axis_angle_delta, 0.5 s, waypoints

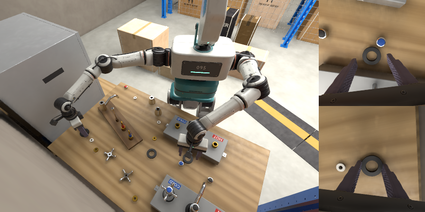R 430 -662 17, 0 0 -100, -71 -71 0, 51. L 521 -28 55, 0 0 -100, -13 -99 0, 76. Base. Camera 863 -117 870, -62 -10 -78, -13 99 -3

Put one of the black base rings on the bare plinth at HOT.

right position: 0.0 0.0 -0.1; rotation: -0.99 -0.07 0.09 0.3; gripper: 4.1
left position: -0.1 -0.1 -2.4; rotation: -0.81 -0.02 0.58 0.2
